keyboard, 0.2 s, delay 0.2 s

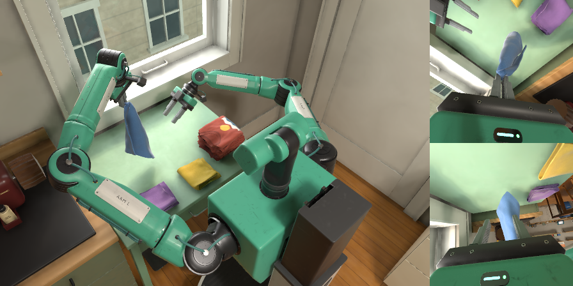R -183 985 1049, -60 61 -52, 65 0 -76, 51. L -327 809 933, -6 98 20, -39 16 -91, 4. Base. Camera 1912, 0 74 67, 100 -1 0

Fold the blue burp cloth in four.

R> a1 r1 s3 x3 L> a3 s1 q7 l2
